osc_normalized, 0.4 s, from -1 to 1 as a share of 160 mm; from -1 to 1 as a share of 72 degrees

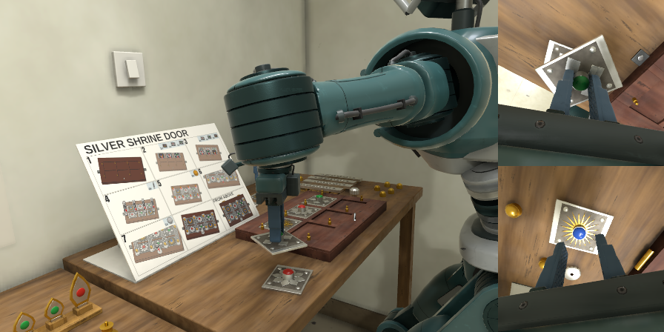R 596 -127 69, 0 0 -100, -81 -58 0, 37. L 278 285 88, -1 0 -100, 37 -93 0, 20. Base. Camera -88 834 359, 60 -77 -21, -80 -60 -5

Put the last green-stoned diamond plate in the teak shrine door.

[0.005, -0.006, -0.007, 0.000, 0.000, 0.000, 0.32, 0.071, -0.393, 0.001, 0.001, 0.000, -0.220, 1.00, 0.000, 0.000, 0.000]
